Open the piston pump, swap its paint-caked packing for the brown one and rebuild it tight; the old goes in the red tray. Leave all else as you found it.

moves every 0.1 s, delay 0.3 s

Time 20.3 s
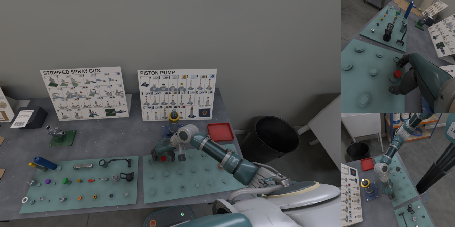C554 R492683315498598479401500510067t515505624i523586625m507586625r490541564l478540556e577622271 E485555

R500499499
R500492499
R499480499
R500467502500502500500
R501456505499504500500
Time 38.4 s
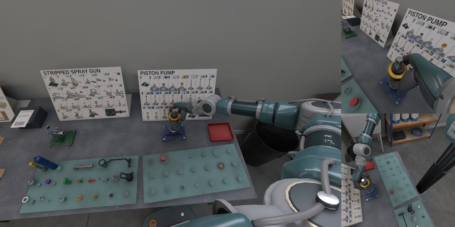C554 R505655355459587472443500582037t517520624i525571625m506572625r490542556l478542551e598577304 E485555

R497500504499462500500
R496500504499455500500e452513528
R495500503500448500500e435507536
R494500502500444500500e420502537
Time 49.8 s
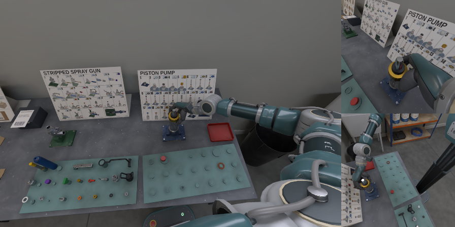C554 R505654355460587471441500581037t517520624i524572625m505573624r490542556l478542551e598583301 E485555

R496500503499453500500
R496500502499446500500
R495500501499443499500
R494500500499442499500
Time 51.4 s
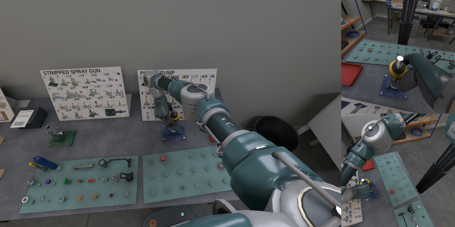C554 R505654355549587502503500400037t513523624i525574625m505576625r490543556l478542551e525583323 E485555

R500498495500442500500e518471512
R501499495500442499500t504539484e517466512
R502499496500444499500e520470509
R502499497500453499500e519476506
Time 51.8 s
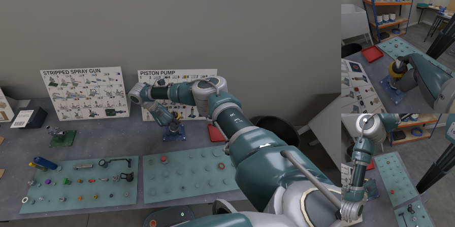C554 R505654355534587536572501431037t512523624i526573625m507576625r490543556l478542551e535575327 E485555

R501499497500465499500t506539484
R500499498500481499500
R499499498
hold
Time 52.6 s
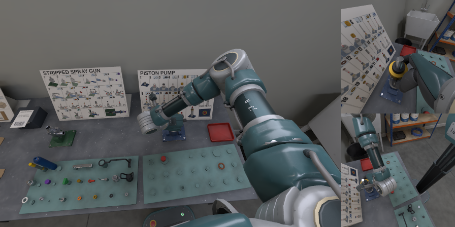C554 R505654354496587549600500509037t513522624i526573625m507576625r490543556l478542551e543563330 E485555

Rt500499500i500501500m500501500
Rt500499500i500502500m500502500
Rt500498500i500502500m500502500
Rt501492500i499506500m500507500r500499502l500499503
Rt501493500i498506499r500498506
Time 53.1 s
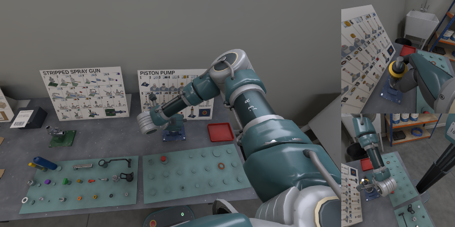C554 R505654354496587550600500509042t513520624i526576626m507578625r490543556l478542551e543563330 E485555

Rt502496501i498503500m500503500r500500505l501498506
Ri499499500m500498500r500499503
R499499499500506500500i499498500m500496500r500500502l500500503
R498499499500518500500m500496500r500500502l500500502
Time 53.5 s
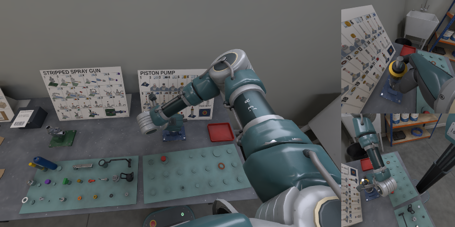C554 R505654354496587550600500509055t514513624i525582625m507584625r490541560l478541554e543563330 E485555

R497500500501533500500r500500502
R496500500501547500500r500500502
R495500501500555500500l501500501
R496500502500557500500r500500502
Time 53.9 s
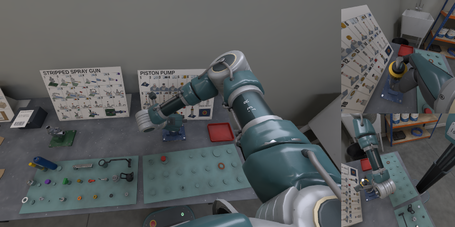C554 R505654354505587550600500490052t515513625i524580625m507581626r490541563l478540558e540567330 E485555

R497500503500557499500r500499501
R498500503500557499500r500499501
R499500503501555500500
R501499503501552500500
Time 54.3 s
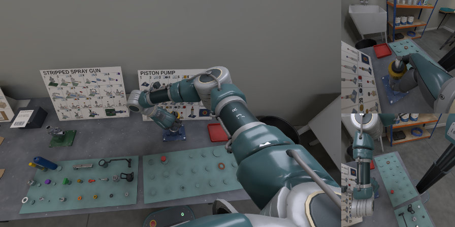C554 R505654354539587531561500421052t515513625i524580625m507580626r490541565l479539559e530577326 E485555

R502499503501550500500
R503499502501547499500
R503500501501544499500e510501502
R503501500501544499500
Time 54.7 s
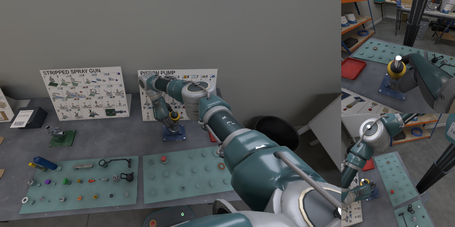C554 R504654355549587492485499401052t515513625i524580625m507580626r490540566l479539559e521583321 E485555

R506500501501545500500
R507498501501547500500
R506498500501551500500e588505488
R504499499502555500500e590504477
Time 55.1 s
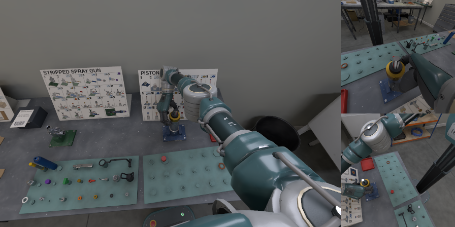C554 R505654355531586460421500439052t515513625i524580625m507580626r490540566l479539559e539584324 E485555

R505499498502557500500e587501467
R505498497501557501500e577497462
R504498496501550501500e560491465
R503499495501543500500e544486473
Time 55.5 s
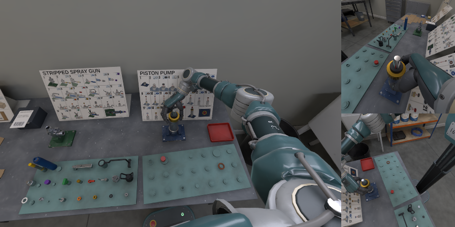C554 R505654355500587450400501503052t515513625i524580625m507580626r490540566l479539559e575585315 E485555

R501499496501537500500
R500499496501528500500
R500498496501520500500
R500499496501516500500
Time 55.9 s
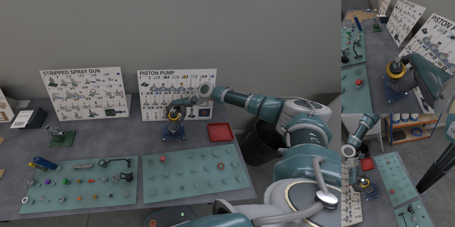C554 R505654356465587465431501572052t515513625i524580625m507580626r490540566l479539559e595580305 E485555

R499499495500515501500
R499499495500515501500e507508489
R499499495500515500500e507519482
R499500496500516499500e505524480
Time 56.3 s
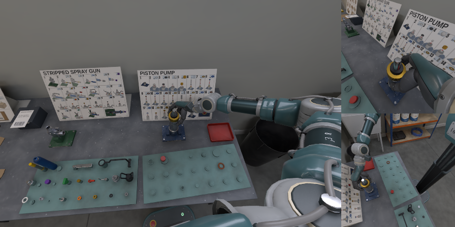C554 R506654355457587475449500586052t515513625i524580625m507580626r490540566l479539559e599575304 E485555

R499500497500521499500e503529477
R499500497500527500500
R499499497501530500500
R499500496501534499500
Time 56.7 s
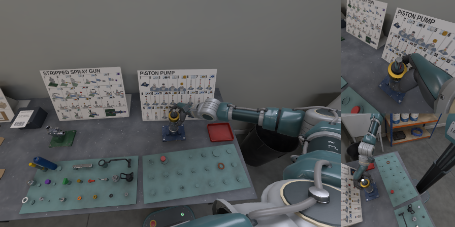C554 R505654355453587485471501596052t515513625i524580625m507580626r490540566l479539559e601585295 E485555

R497500495501543499500e474543484
R496500495501553499500e456551488
R495499496501558499500e438554492
R494500495501556499500e429547496
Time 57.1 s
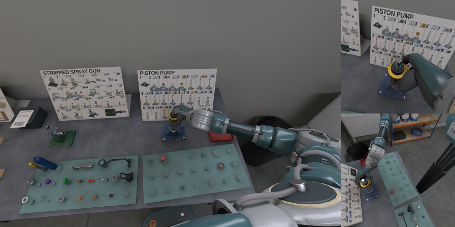C554 R506654355451587509519501598052t515513625i524580625m507580626r490540566l479539559e596601286 E485555

R494500495500546499500e436532500
R495500496500533499500e451518502
R497500498500517499500
hold
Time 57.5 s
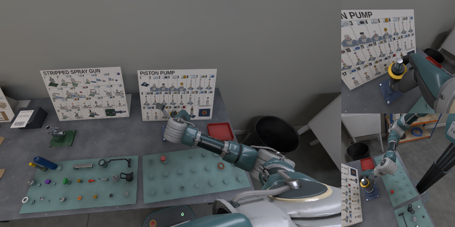C554 R506654355472586542584501554052t515513625i524580625m507580626r490540566l479539559e570620284 E485555

hold
hold
Rt500503500i500497500m500496500
Rt500505500i500495500m500495500
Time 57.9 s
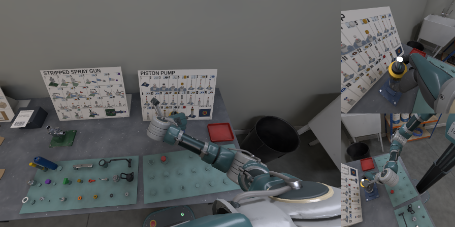C554 R506654354482586547594500535052t515513625i524580625m507580626r490540566l479539559e563622284 E485555

Rm500495500
Rt500505500i500495500m500494500
Rt500505499i500495500m500499499
R499499499500501500500t500501499i500495500
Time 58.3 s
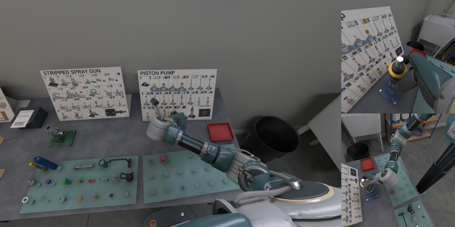C554 R505654354482587547594500535045t515517625i524577625m507576626r490540566l479539559e563622284 E485555

Rt501510498m499494498
Rt502527493i499488497m499485496r500500497l500500498
Rt504541485i498481494m499478493
Rr500500497l501500497
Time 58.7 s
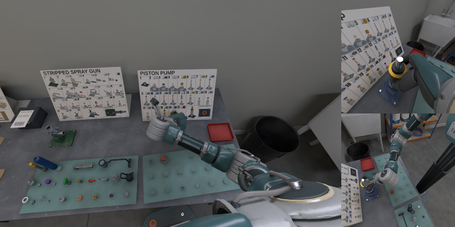C554 R505654354483587547594500534041t515519624i524573626m507575625r490540566l479539559e562622284 E485555

R500499498500497500500t503531490i498486496m500483495r500500497
R501499499500486500500t503530491i498487497m500484495l501501498
R502499500500472500500t503532489i498485496m500483494r500500497l500500498
R503499501500458500500t503536487i498482496m499481494l500500498e561472501
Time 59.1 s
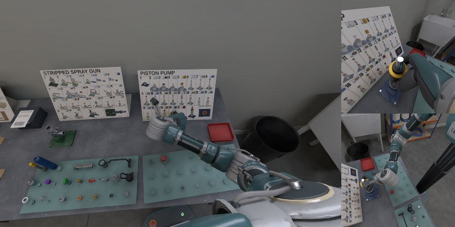C554 R505654354483587547594500534037t515521624i524572625m506574625r490540563l479540557e563622284 E485555

R503499503500448501500t503540484i498480494m499479492r500501497l500500498
R503500504499443501500t503542483i498480494m499478492r500501497l500501498e567446507
R502500503499444501500l500501498e553443513
R501500503500454501500t503543482r500501498l500501498
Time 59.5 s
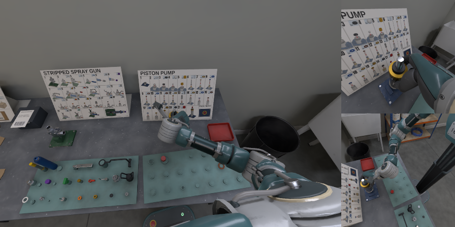C554 R506654355464587534568500574037t516521624i524572625m506573625r490540560l479540554e586612285 E485555

R501499502500463501500
R500500502500468500500
R500500502500472500500r499502499
R500499502500478501500e499468524
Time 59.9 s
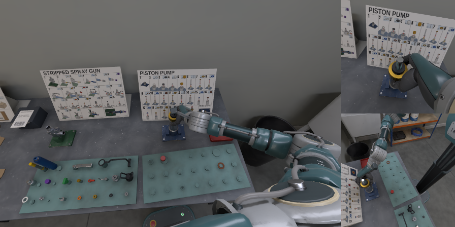C554 R505654355450587500500500600037t516521624i524571625m506573625r490541557l478541551e600592291 E485555

R500499502500482501500
R500499502500484500500
R501500502500485499500
R500500503500485499500e494500506
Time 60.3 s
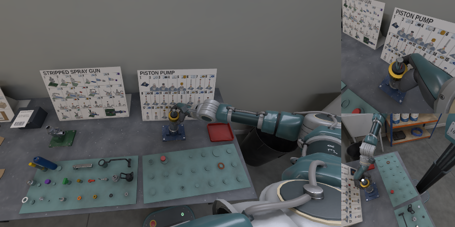C554 R505654355454587481463500593037t516521624i524571625m506573625r490543556l478541551e600579300 E485555

R500499503500485500500
R500500503500482500500e492520498
R499500503500472499500
R498500503499462500500t501543482m500480493
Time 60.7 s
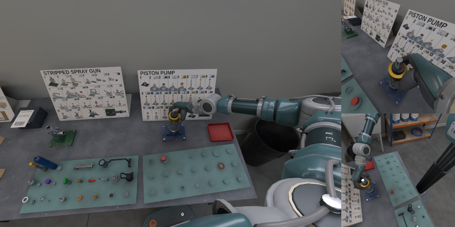C554 R505654355460587470440500580037t517521624i525571625m506573625r490543556l478541551e598578304 E485555

R496500503499455500500
R495500503499448500500
R494500501499444500500
R494500500500442500500
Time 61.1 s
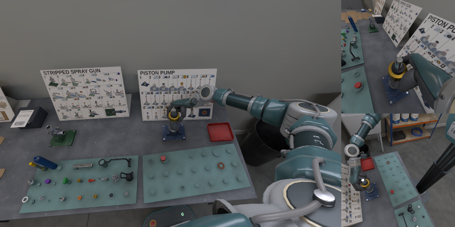C554 R505654356476587456412500548037t517520624i525572625m507573625r490543556l478541551e586586310 E485555

R494500499500442500500e403488528
R495500498500444499500e398485517
R496499497500447499500e399490501
R496498496500453499500t498542482i496479494e415495490
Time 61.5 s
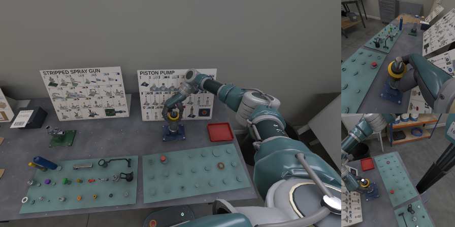C554 R504654355515587453405499469037t518521624i525572625m508573625r490543556l478541551e551585323 E485555

R497497496500459499500e445497489
R497497496500459499500e485497497
R497498495500452499500e511495505
R497498494500446500500e520491509
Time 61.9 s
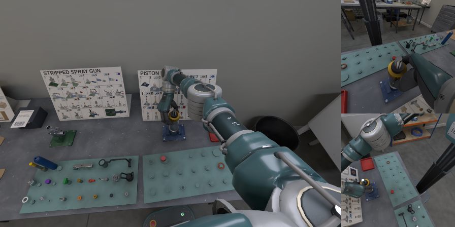C554 R505654356542587475449500414037t518521624i525573625m508574625r490543556l478541551e520583322 E485555

R498498493500444500500e521488509
R499498493500443500500e521485509
R500498494500442500500e522483509
R501498494500441500500e522481509
